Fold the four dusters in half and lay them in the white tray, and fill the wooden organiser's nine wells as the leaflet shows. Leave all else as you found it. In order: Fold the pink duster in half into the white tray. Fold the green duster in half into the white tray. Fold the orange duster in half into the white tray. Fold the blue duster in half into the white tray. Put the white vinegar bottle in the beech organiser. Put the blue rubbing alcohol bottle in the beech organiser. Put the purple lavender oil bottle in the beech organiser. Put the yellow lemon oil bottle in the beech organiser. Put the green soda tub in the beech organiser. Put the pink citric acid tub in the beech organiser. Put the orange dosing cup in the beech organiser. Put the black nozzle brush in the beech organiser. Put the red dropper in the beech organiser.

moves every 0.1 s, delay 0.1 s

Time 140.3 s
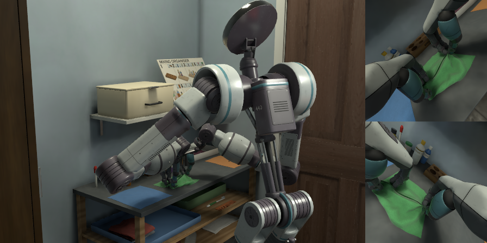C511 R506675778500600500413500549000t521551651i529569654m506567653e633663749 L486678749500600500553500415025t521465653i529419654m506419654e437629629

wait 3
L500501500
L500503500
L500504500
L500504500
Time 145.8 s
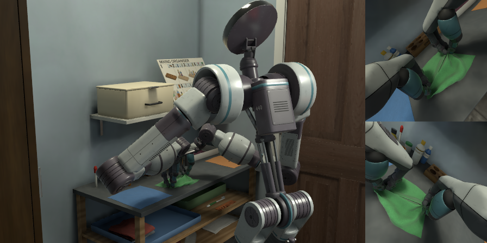C511 R506676778500600500413500549000t521551651i529569654m506567653e633663749 L486678749500600500553500416000t521457653i529440654m506441653e437630629

L498496501
L498495501
L499494501
L499493501
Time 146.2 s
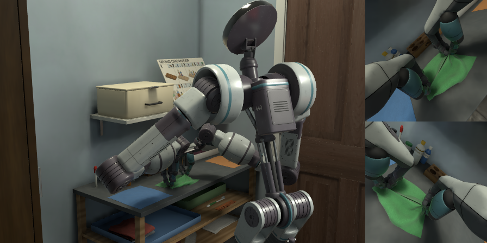C511 R506675778500600500413500549000t521551651i529569654m506567653e633663749 L485676750500600500553500415000t520456653i529440654m506443652e436629629

L499494501
L499496501
hold
hold
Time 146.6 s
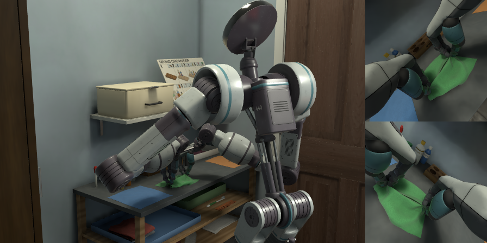C511 R506675778500600500413500549000t521551651i529569654m506567653e633663749 L485675750500600500554500416000t520456653i529440654m506443652e436629630

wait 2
R501494499 L498495501500501501500
R502488498500500499500 L496490503
R501485500 L496486504
R500487501500501500500 L498487503500501500500
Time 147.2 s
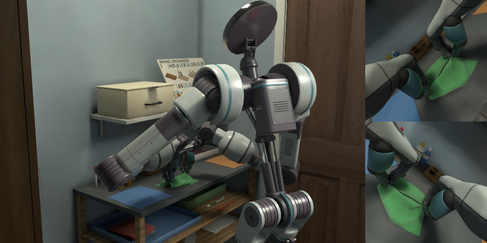C511 R506672777501600500413501548000t521551651i529569654m506567653e632663750 L483672751499600500553500415000t520456653i529440654m506443652e435628630

R499487502500502500500 L498487503
R499487502500502500500 L497487504
R498486503 L497486504500501499500
R498486503500501500500 L498486504e494493506
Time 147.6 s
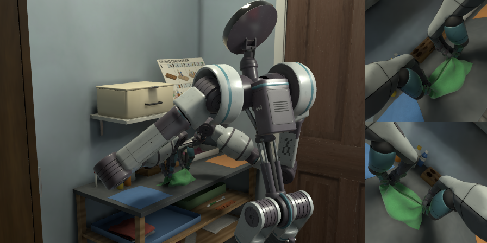C511 R506667778500600500414501551000t521551651i529569654m506567653e630662751 L483666752499600500552500415000t520456653i529440654m506443652e434627632

R498484503500502500500 L497485504500501500500
R498483503500503500500 L497483505500501500500
R497483504 L497483505500502500500
R497482504500502500500 L496482505
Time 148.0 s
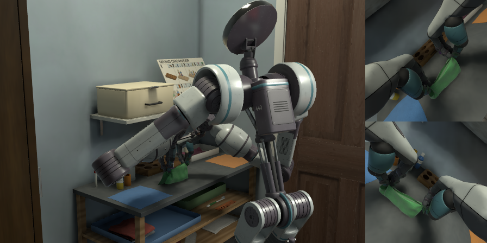C511 R505660780500600500415500553000t521551651i529569654m506567653e626661754 L482659754500600500550500414000t520456653i529440654m506443652e432624635

R497482504500502500500 L496483505500501500500
R498484504500502500500 L496484505500501500500
R498490503500502500500 L498490503
R499496501 L499496501
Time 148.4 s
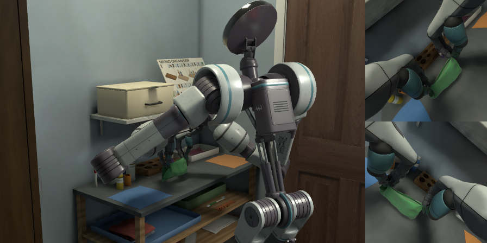C511 R504653782500600500417500555000t521551651i529569654m506567653e621660756 L480652756500600500549500413000t520456653i529440654m506443652e430622638

hold
hold
hold
hold
